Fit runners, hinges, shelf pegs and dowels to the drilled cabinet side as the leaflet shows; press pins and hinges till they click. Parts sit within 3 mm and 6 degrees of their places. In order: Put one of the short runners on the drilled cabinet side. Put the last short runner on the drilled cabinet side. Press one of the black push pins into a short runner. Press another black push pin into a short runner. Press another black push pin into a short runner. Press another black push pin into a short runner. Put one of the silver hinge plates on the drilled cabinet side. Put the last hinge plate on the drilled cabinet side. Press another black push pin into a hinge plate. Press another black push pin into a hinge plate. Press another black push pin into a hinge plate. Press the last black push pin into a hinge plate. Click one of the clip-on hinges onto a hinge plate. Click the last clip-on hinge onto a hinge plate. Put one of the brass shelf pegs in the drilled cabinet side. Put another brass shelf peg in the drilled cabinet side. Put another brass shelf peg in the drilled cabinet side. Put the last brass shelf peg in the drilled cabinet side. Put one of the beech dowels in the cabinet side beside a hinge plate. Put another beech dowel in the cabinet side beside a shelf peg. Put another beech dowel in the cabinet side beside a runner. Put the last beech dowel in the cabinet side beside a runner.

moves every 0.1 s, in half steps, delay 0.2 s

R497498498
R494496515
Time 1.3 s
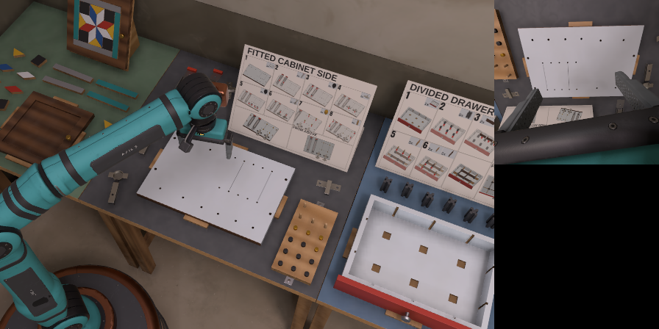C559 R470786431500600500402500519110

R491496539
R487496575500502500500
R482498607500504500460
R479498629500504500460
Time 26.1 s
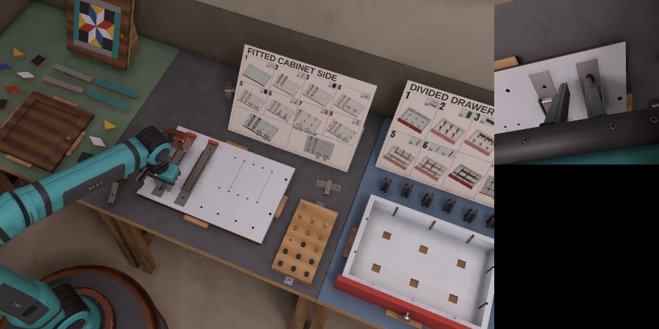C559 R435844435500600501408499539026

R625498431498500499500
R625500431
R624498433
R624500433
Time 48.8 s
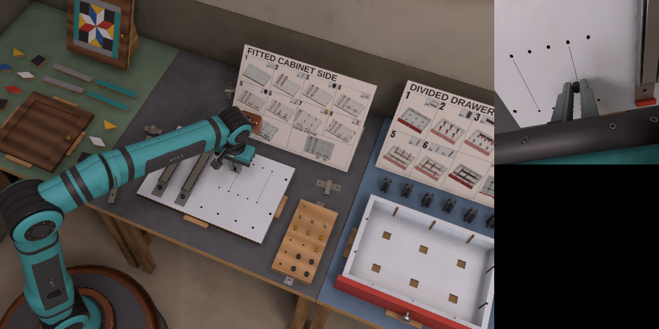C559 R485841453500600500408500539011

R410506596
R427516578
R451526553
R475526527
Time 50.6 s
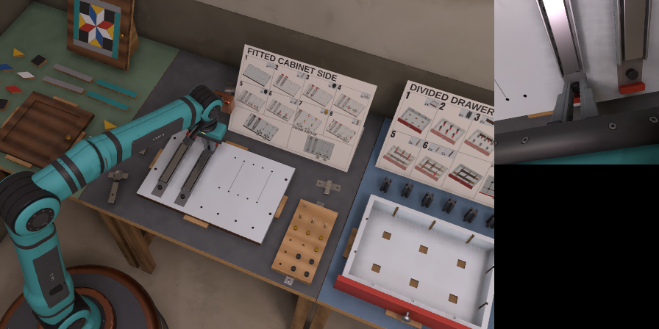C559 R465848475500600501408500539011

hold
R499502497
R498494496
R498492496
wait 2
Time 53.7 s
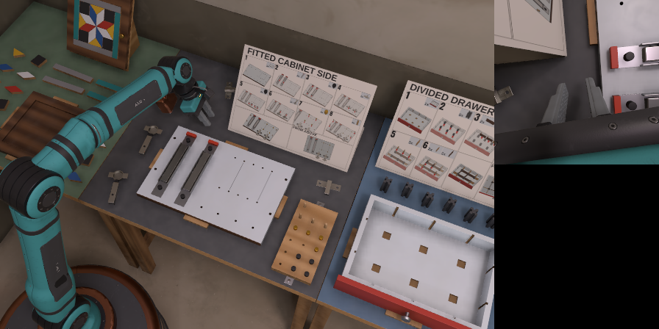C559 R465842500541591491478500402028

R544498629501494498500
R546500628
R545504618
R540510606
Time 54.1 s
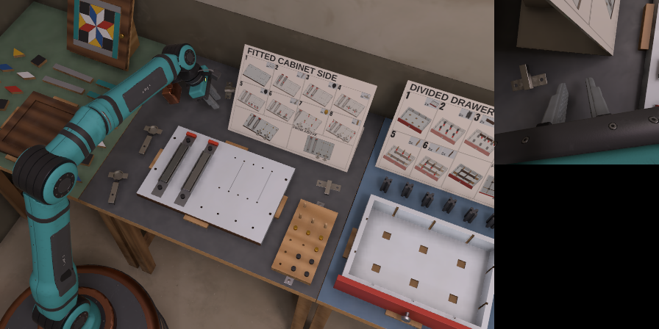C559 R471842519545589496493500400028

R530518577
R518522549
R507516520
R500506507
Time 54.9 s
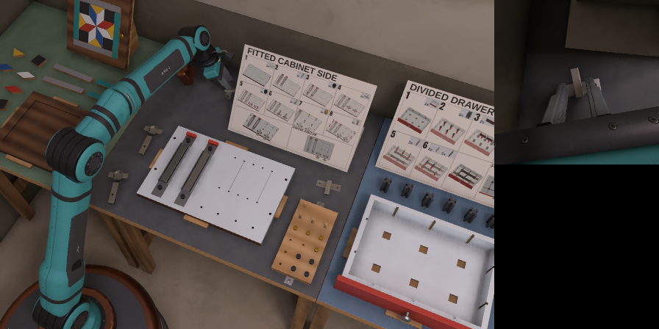C559 R480847541545589497493500400028

R498524499
R498534499
R498530499500498500500
R498518499
R498510499500498500472
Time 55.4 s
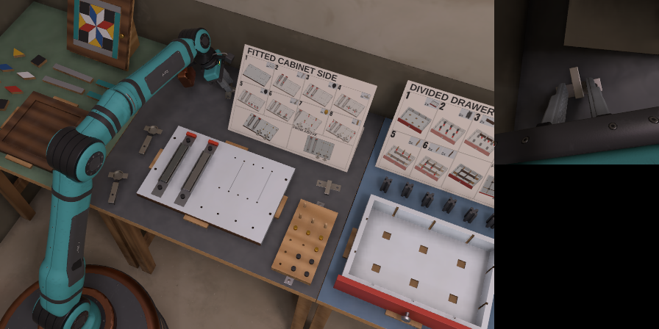C559 R480850541545589497493500400028

R498502499
hold
hold
R498494499
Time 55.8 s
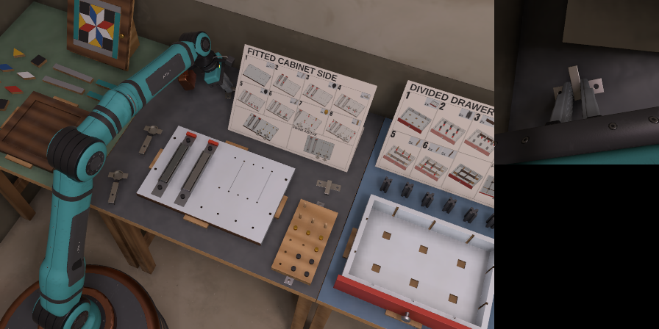C559 R480853541546589497494500400013

R498472499
R496448491
R484434459
R471438421
R458456388
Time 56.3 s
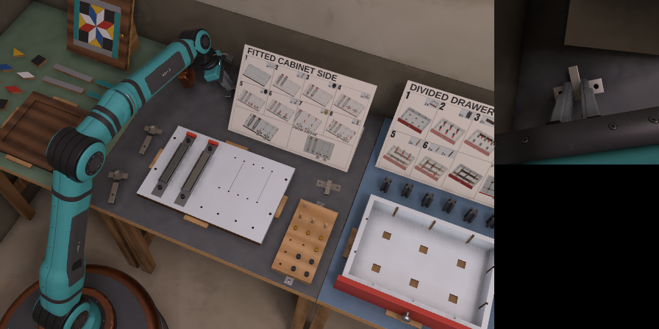C559 R480849540545589497494500400013

R451474373
R449490367
R450496365499504502500
R452498366499512502500
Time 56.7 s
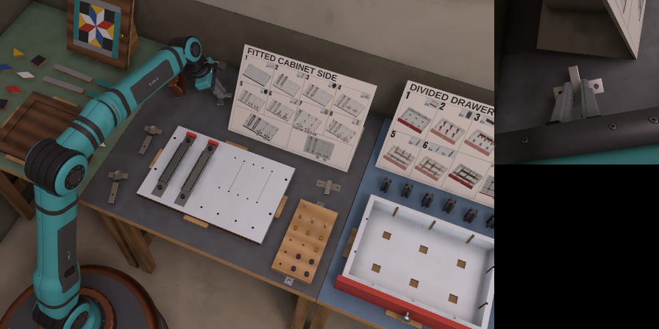C559 R473842523546589498495500400013

R456498371499524502500
R461498383500548500500
R470498395500568500500
R475498407499584502500
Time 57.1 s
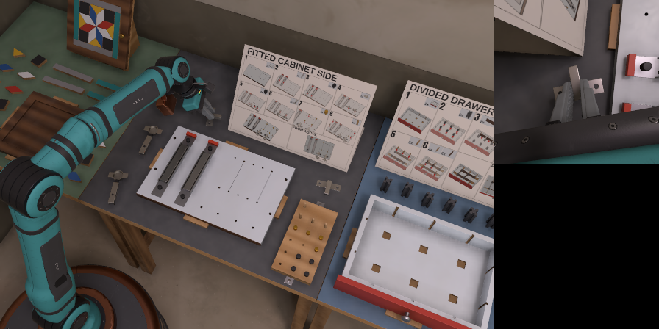C559 R466842501545589495487501401013

R481496413499590502500
R484494419497592501500
R487494423498592499500
R489496427498592499500
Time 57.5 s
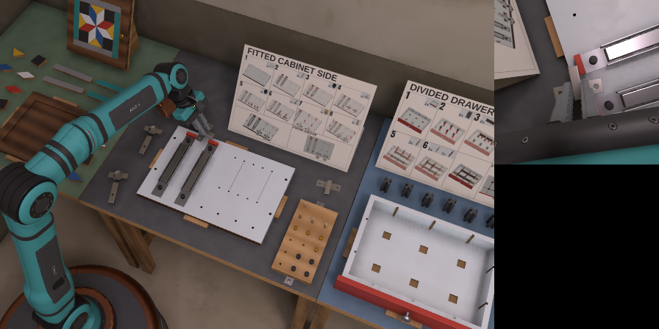C559 R461842485537589475444501417013

R490496430500590500500
R492496433499590502500
R493496436499590502500
R495498440497590501500
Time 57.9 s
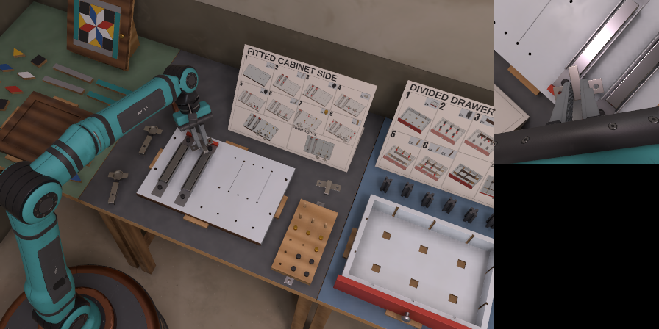C559 R460842473520589460410501457013

R496498442498590499500
R500496444500590500500
R500496447500590500500
R503496451500590500500
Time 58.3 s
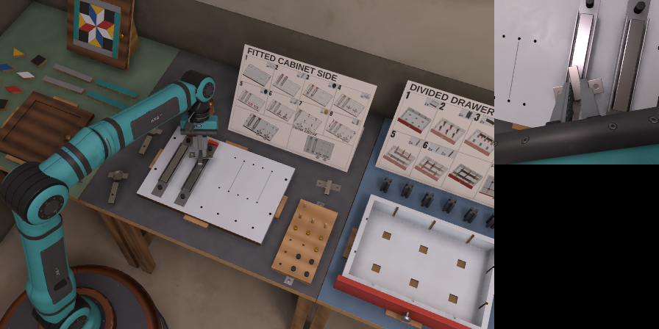C559 R459842463497589455400500508013

R505498452499588502500
R508496454500588500500
R510496455500588500500
R512496459500588500500
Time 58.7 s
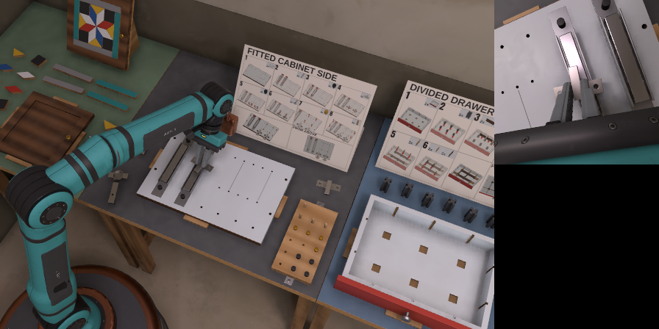C559 R460842455474589463418500557013

R514498460500588500500
R517498462500588500500
R520496461500588500500
R522496462500588500500
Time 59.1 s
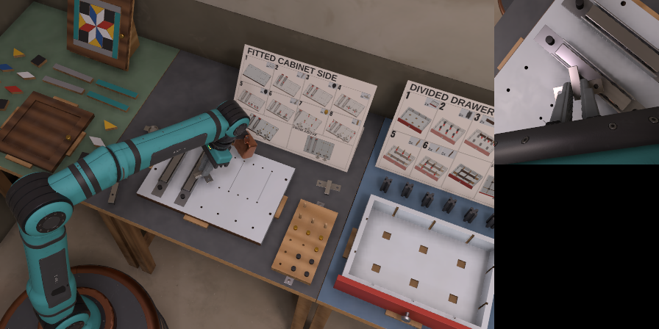C559 R462842448459589480457500590013

R526496462500588500500
R528498463500590500500
R533498463500590500500
R533496463501590498500
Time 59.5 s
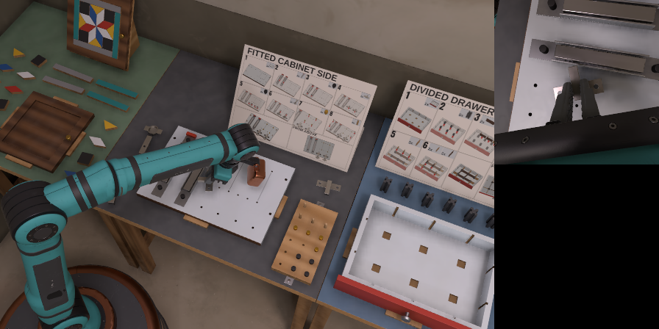C559 R466842442454589503507500600013

R535496463501588498500
R536496461501588498500
R540496458500588500500
R541498457500590500500
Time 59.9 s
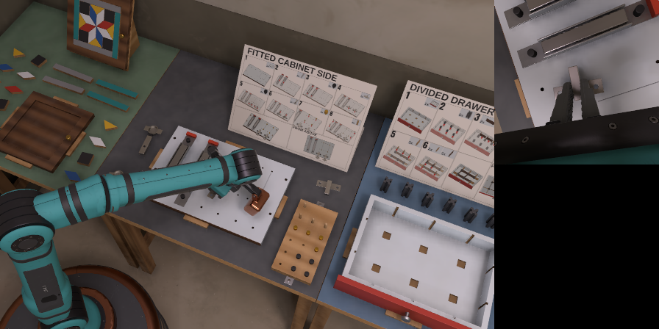C559 R472842436462589526556500583013

R543498453498590499500
R544498451498590499500
R546496448498588499500
R549496443501588498500
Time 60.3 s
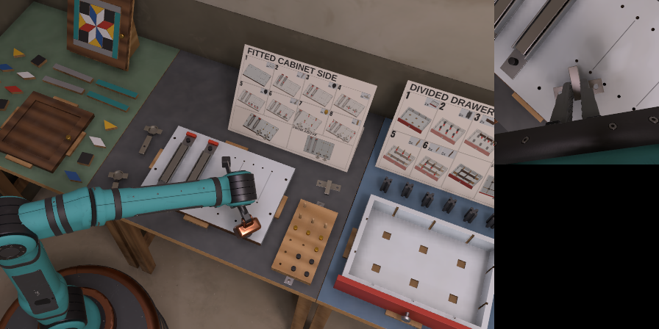C559 R479842428480589541590500543013

R552498438501588498500
R555504432501588498500
R553510431498584499500
R541520445498560499500
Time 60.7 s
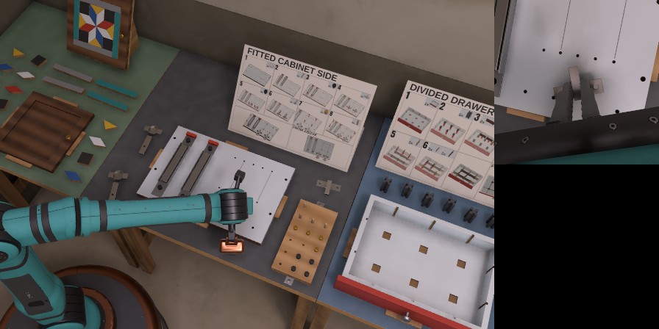C559 R488842419503589546600500493013

R525526464
R512522484
R504512493
hold
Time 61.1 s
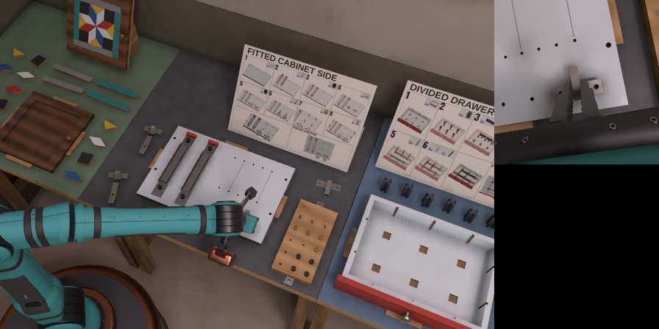C559 R495846410517589542592500461013

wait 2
R496498500
R496500500
R496504500
R498504499
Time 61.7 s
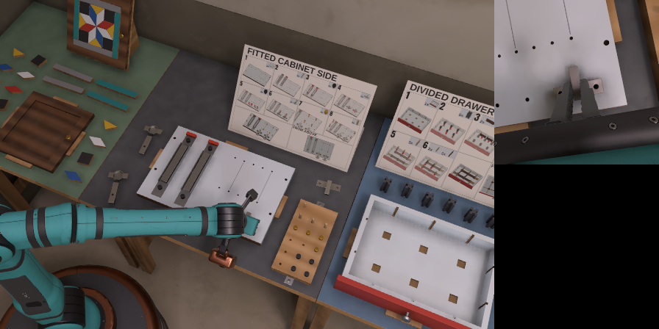C559 R495847410518589542592500461013

R498504499
R498500499500502500515
hold
hold
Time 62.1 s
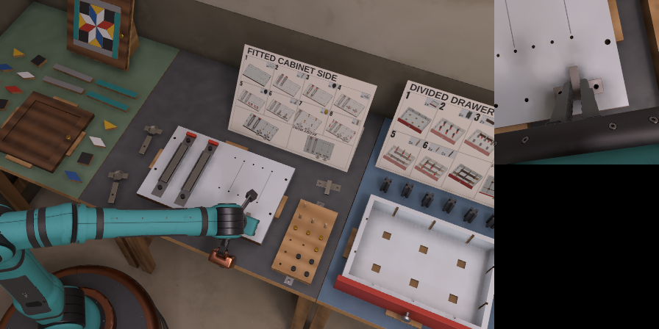C559 R495848410518589542592500461013

hold
R499494497
R501476498
R510456503
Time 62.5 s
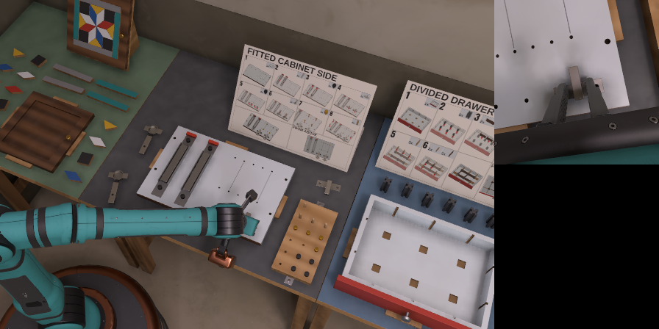C559 R495848410518589542592500461028

R537446519496498502500
R570452535491496504500
R597472549484494507500
R609486556480494507500
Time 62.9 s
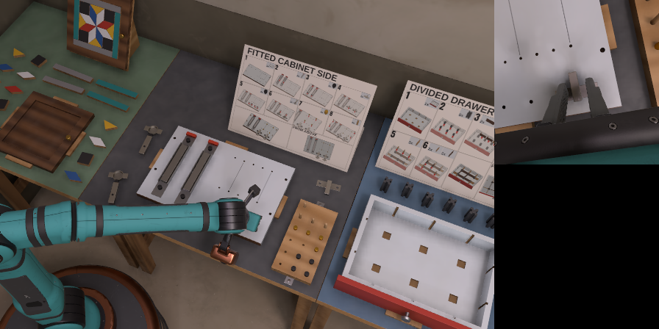C559 R498842412517590541592500461028

R611494557477494508500
R613498556477492508500
R612500555474492508500
R614500554474492508500
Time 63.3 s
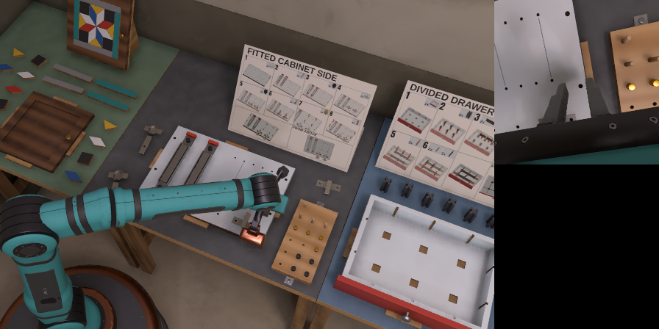C559 R516840421511595530593500464028

R613500556474492508500
R613498556475494507500
R612500555475494507500
R610504554478494506500
